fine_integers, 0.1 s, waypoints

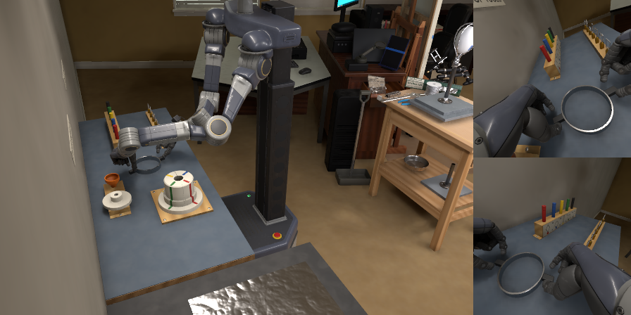R 449 104 37, 54 13 -83, 35 -93 7, 15, tips 15 26 124, 15 68 125, 6 43 74, -10 40 66, -22 39 59. L 583 159 37, -14 -14 -98, -37 92 -8, 15, tips 15 -25 125, 15 -68 125, 7 -43 74, -10 -41 66, -21 -39 60. Base. Camera 683 1518 885, -32 -79 -53, -93 38 -1
44937,10436,3655,-29234,-5605,-8991,1516,1518,2557,12417,1484,6800,12548,644,4346,7433,-972,4012,6631,-2155,3906,5924,58343,15882,3693,5561,-29237,1652,1550,1510,-2510,12459,1513,-6795,12523,664,-4326,7393,-1010,-4055,6621,-2113,-3921,5955,0,0,0

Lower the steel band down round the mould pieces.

44890,10456,2413,-29190,-5740,-8924,964,1518,2957,12417,1534,6350,12498,626,4361,7355,-1026,4033,6570,-2067,3914,5936,58328,15912,2554,5596,-29196,1605,924,1510,-3010,12409,1513,-6445,12473,652,-4317,7330,-1019,-4055,6537,-2090,-3952,5952,19,-57,4
